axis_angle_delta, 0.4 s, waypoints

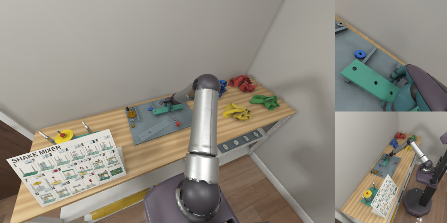R 687 -148 39, 1 6 -100, 100 -4 1, 43, tips 15 16 124, 23 74 126, 6 74 126, -10 40 60, -21 40 54. Base. Camera 17 123 834, 61 -24 -75, -37 -93 0

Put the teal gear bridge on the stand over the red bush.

position: 0.1 0.0 2.3; rotation: -0.38 -0.81 -0.44 0.1; gripper: 2.8; thumb: 0.2 1.8 -0.3; index: -0.1 -0.9 -0.1; middle: -0.1 -0.8 -0.2; ring: 0.0 0.2 -0.4; little: 0.0 0.1 -0.3
base: 0.0 -0.1 0.0
